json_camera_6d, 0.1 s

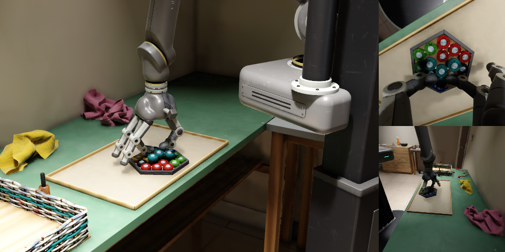R -94 70 1379, -2 94 34, -88 14 -46, 16, tips 0 -22 158, 30 108 169, 0 17 160, -30 109 169. Camera 589, 0 -94 -35
{"arm": {"position": [-0.094, 0.070, 1.379], "rotation": [0.480, 0.312, -0.820, -0.877, 0.144, -0.458], "gripper": 0.016, "thumb": [0.000, -0.022, 0.158], "index": [0.030, 0.108, 0.169], "middle": [0.000, 0.017, 0.160], "ring": [-0.030, 0.109, 0.169]}}

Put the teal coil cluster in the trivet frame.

{"arm": {"position": [-0.094, 0.077, 1.381], "rotation": [0.479, 0.311, -0.821, -0.877, 0.144, -0.458], "gripper": 0.001, "thumb": [0.000, -0.020, 0.157], "index": [0.030, 0.108, 0.169], "middle": [0.000, 0.014, 0.159], "ring": [-0.030, 0.108, 0.169]}}
